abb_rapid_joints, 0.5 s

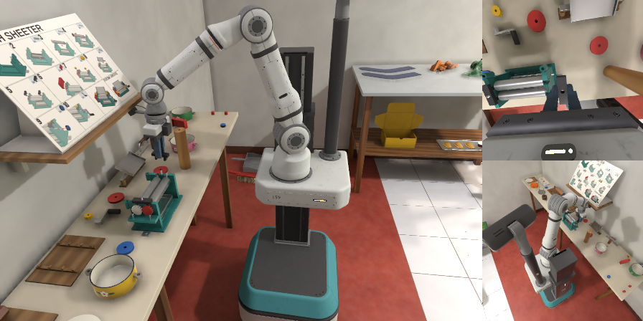R joints 69 12 111 -1 53 22, 227 -438 162, 2 -8 -100, -100 1 -2, 17. Torso joints 399. Base. Camera 1151 75 713, -84 -20 -51, -20 98 -6
MoveAbsJ [68.9,11.9,110.9,-0.7,52.5,22.0], vmax, fine, tool0;
g_MoveTo 16.7;
Set_torso [398.9];
Set_base [0.0,0.0,0.0];

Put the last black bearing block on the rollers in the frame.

MoveAbsJ [63.2,16.3,107.6,0.1,56.3,25.1], vmax, fine, tool0;
g_MoveTo 7.7;
